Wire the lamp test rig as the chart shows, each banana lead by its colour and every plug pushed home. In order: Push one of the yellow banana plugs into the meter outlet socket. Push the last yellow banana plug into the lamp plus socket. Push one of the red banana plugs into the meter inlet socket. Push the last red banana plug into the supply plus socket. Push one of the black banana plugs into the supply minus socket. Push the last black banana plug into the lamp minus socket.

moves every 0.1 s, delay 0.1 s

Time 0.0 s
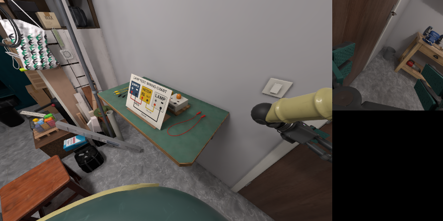C539 R644589302581526448452479415112e603488247 E555539

hold
R500499500
R500496500e500496500
R500492500e500492500
R499488500e500488500
R499485500e500485500
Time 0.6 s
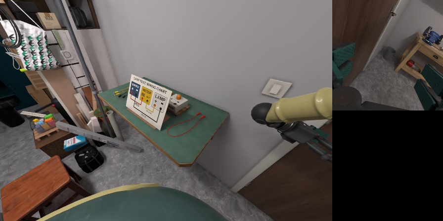C539 R644589302581526448452479415112e603488247 E555539

R500481500e500481500
R500478500e500479499
R500475500e499477498
R500475500e499477498
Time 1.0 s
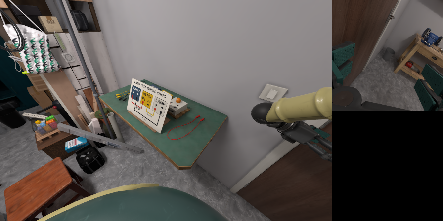C539 R644588302581526448452479415112e603486247 E555539

R500478500e500479500
R500479500e500479500
R500479500e500479500
R499479500e500480500
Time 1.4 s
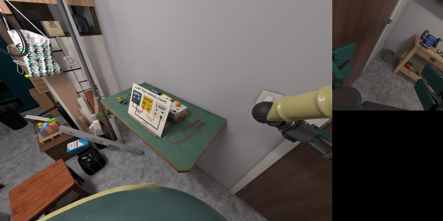C539 R644587302581526448452479415112e603487247 E555539

R499480500e500481501
R500480500e500480500
R500480500e500480501
R500479500e500479500
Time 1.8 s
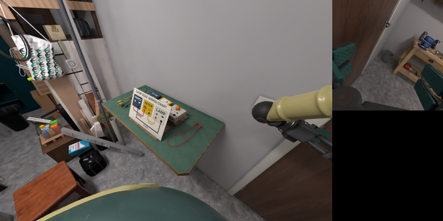C539 R644587302581526448452479415112e603487247 E555539

R500480500e500480500
R500481500e500481500
R500480500e500481500
R499480500e500481500
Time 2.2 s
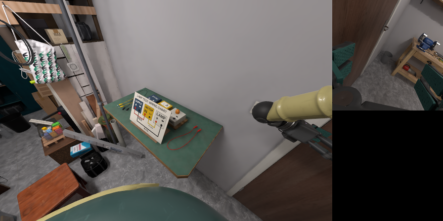C539 R644587302581526448452479415112e603487247 E555539

R499480500e500480501
R500479500e500479501
R500480500e500479501
R500479500e500479500
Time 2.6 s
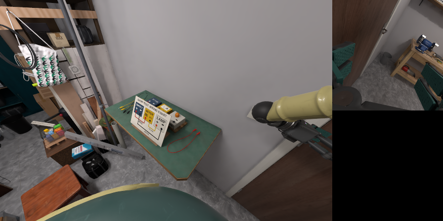C539 R644587302581526448452479415112e603487247 E555539

R499478500e500479500
R500477500e500478499
R500480500e500480501
R500481500e500481501
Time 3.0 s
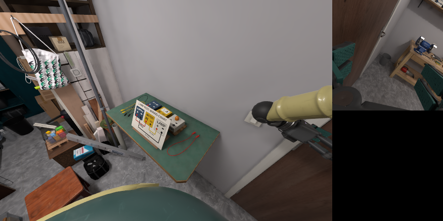C539 R644587302581526448452479415112e603487246 E555539

R500480501e500480500
R499480500e500480500
R499479500e500480500
R500479500e500480500
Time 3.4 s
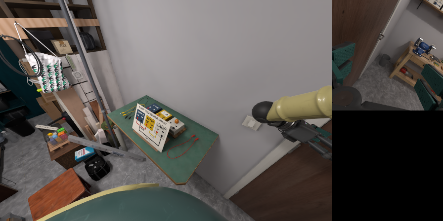C539 R644587302581526448452479415112e603487247 E555539

R500480500e500480500
R500480500e500480500
R500480500e500480500
R500481500e501481501
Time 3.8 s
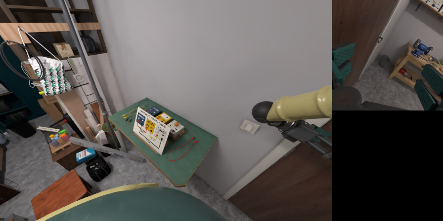C539 R644587302581526448452479415112e603487247 E555539

R499483500e501482502
R499487500e502484503
R500491500e501489502
R500494500e500494501
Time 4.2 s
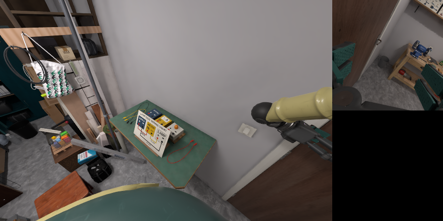C539 R644589302581526448452479415112e603488247 E555539

hold
hold
hold
B500500501
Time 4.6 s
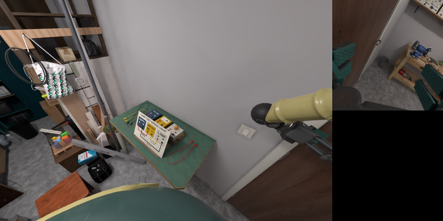C539 R644589302581526448452479415112e603488248 E555539

B500500504
B500500510
B500500516
B500500522
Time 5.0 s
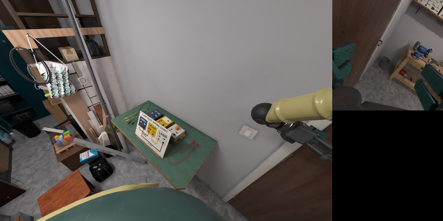C539 R644589302581526448452479415112e604488247 E555539

B500500528
R499500501 B500500533
B500500538
R499499501 B500500544
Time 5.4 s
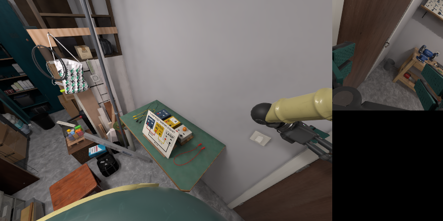C539 R643589303581526448452479415112e604488246 E555539

B500500549
B500500554
R499500501 B500500559
B500500562
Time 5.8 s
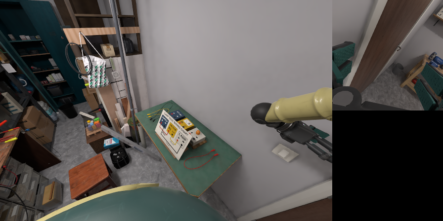C539 R643589303581526448452479415112e603488248 E555539

B500500565
B500500570
B500500573
B500500577
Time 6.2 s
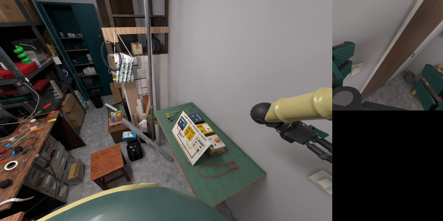C539 R643589303581526448452479415112e604488245 E555539

B500500579
R499499501 B500500580
B500500583
B500500583
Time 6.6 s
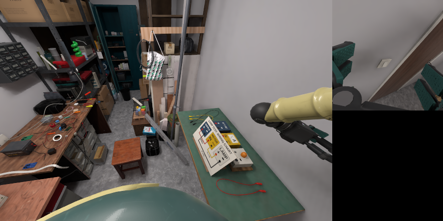C539 R643589303581526448452479415112e603488248 E555539

B500500586
B500500585
B500500586
B500500584
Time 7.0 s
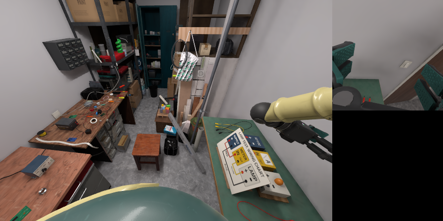C539 R643589303581526448452479415112e604488244 E555539

B500500585
B500500583
B500500583
B500500580
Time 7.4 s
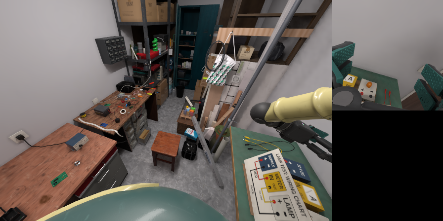C539 R643589303581526448452479415112e603488248 E555539

B500500579
B500500576
B500500572
R500500499 B500500569
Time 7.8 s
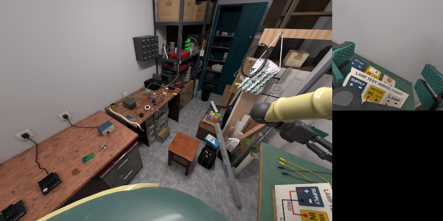C539 R643589303581526448452479415112e603488248 E555539

B500500565
B500500560
B500500557
B500500553
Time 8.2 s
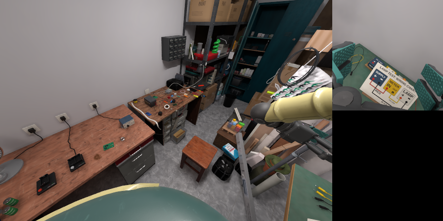C539 R643589303581526448452479415112e603488248 E555539

B500500547
R500500499 B500500543
B500500537
B500500531
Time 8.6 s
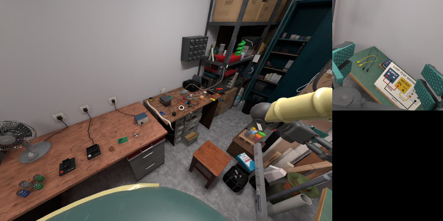C539 R643589303581526448452479415112e603488248 E555539

R501499499 B500500526
B500500520
R500500499 B500500514
R500500498 B500500508
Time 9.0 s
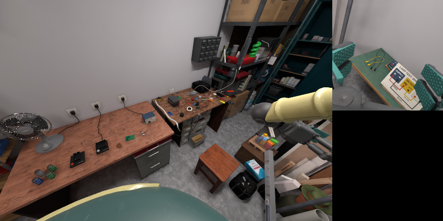C539 R644589303581526448452479415112e604488247 E555539

B501500503
B505500500
B513500499
B521500499
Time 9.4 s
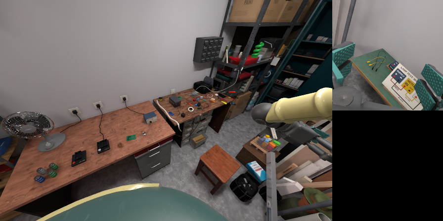C539 R644588303582526448452479415112e604488248 E555539

B528500499
B535500499
B543500499
B549500499
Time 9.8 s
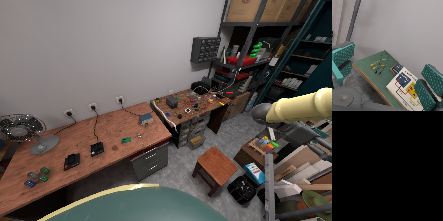C539 R644589302581526448452479415112e602488246 E555539

B554500499
B558500499
B562500499
B563500499
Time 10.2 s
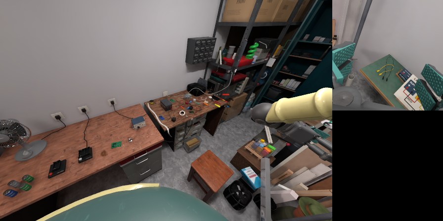C539 R644589302581526448452479415112e601488246 E555539

B564500499
B564500499
B563500499
B561500499
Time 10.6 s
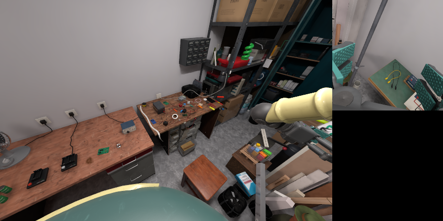C539 R644589302581526448452479415112e601488245 E555539

B558500499
B553500499
B548500499
B542500499
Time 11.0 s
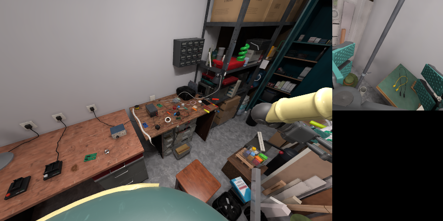C539 R644589302581526448452479415112e601488246 E555539

B535500500
B528500500
B520500500
B512500500
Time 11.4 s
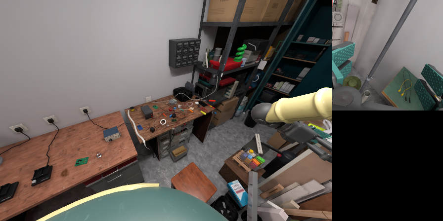C539 R644589302581526448452479415112e602488247 E555539

B505500498
B500500491
B499500480
B500500468
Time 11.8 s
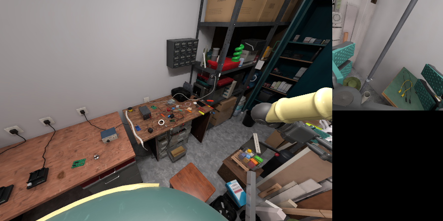C539 R644589302581526448452479415112e604488247 E555539

R502500499 B500500457
R502501498 B499500447
B499500438
B500500431
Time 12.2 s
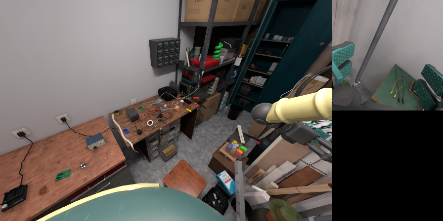C539 R644589302581526448452479415112e603488250 E555539

R500499499 B500500426
B500500425
B500500424
B500500425
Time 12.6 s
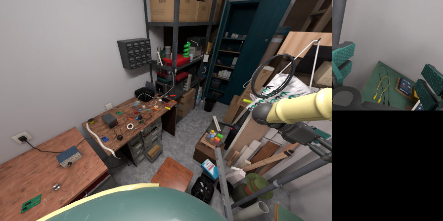C539 R644589302581526448452479415112e603488247 E555539

B500500429
B500500437
B500500445
B500500455
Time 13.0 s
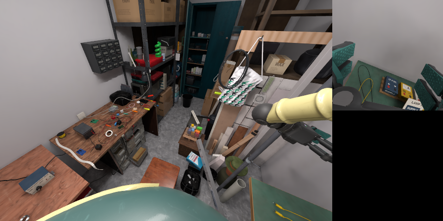C539 R644589302581526448452479415112e604488247 E555539

R498499502 B500500466
B500500478
B500500490
R499500502
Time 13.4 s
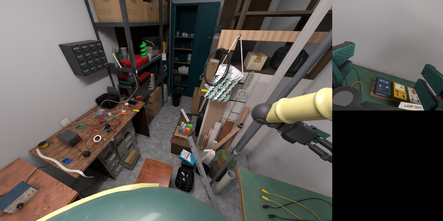C539 R644589302581526448452479415112e603488248 E555539

R499500502
hold
hold
hold
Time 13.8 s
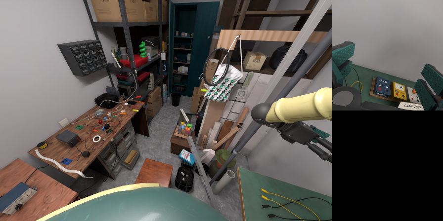C539 R644589302581526448452479415112e603488247 E555539

E495501
E478502
E451505
E420509
